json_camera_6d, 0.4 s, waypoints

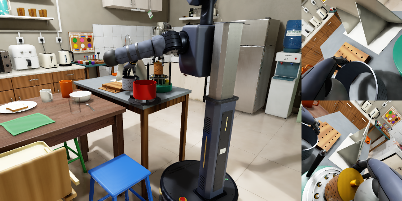R 63 -293 1601, 1 94 35, -73 -23 65, 70, tips 15 5 125, 24 90 125, 7 89 125, -10 42 56, -22 42 51. L -148 -175 1538, -1 95 32, 51 28 -81, 96, tips 15 24 117, 22 -119 117, 4 -120 118, -12 -116 117, -28 -109 99. Base. Camera 1248, 0 -95 -32
{"right": {"position": [0.063, -0.293, 1.601], "rotation": [-0.684, 0.262, -0.681, -0.729, -0.227, 0.646], "gripper": 0.070, "thumb": [0.015, 0.005, 0.125], "index": [0.024, 0.090, 0.125], "middle": [0.007, 0.089, 0.125], "ring": [-0.010, 0.042, 0.056], "little": [-0.022, 0.042, 0.051]}, "left": {"position": [-0.148, -0.175, 1.538], "rotation": [0.859, -0.156, 0.488, 0.513, 0.279, -0.812], "gripper": 0.096, "thumb": [0.015, 0.024, 0.117], "index": [0.022, -0.119, 0.117], "middle": [0.004, -0.120, 0.118], "ring": [-0.012, -0.116, 0.117], "little": [-0.028, -0.109, 0.099]}, "base": [0.000, 0.000, 0.000]}

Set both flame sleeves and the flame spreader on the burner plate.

{"right": {"position": [0.062, -0.283, 1.603], "rotation": [-0.684, 0.259, -0.682, -0.729, -0.230, 0.644], "gripper": 0.055, "thumb": [0.015, 0.023, 0.124], "index": [0.023, 0.083, 0.125], "middle": [0.007, 0.079, 0.124], "ring": [-0.010, 0.042, 0.056], "little": [-0.022, 0.042, 0.051]}, "left": {"position": [-0.147, -0.176, 1.538], "rotation": [0.859, -0.164, 0.486, 0.512, 0.271, -0.815], "gripper": 0.096, "thumb": [0.011, 0.019, 0.118], "index": [0.021, -0.107, 0.122], "middle": [0.004, -0.111, 0.121], "ring": [-0.012, -0.109, 0.119], "little": [-0.028, -0.109, 0.100]}, "base": [0.000, 0.000, -0.001]}
